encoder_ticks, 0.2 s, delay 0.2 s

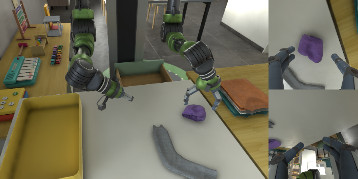R joints -6 23 74 54 -94 148, 538 -30 888, -54 34 -77, -53 -85 0, 51, tips 0 -34 146, 12 33 147, -12 33 147. L joints 2 10 98 -36 -89 -119, 564 304 862, 0 0 -100, 37 93 0, 99, tips 0 59 146, 12 -57 147, -12 -58 147. Torso joints 644. Base. Camera 1128 -34 1416, -76 7 -64, 5 100 4
1980,2315,2894,2665,983,3734,51,0,-34,146,12,33,147,-12,33,147,2073,2164,3158,1637,1041,693,99,0,59,146,12,-57,147,-12,-58,147,644,0,0,2048

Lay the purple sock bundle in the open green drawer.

1980,2315,2893,2665,983,3733,51,0,-34,146,12,33,147,-12,33,147,2074,2129,3111,1659,1154,678,110,0,64,146,12,-62,147,-12,-63,147,644,0,0,2048
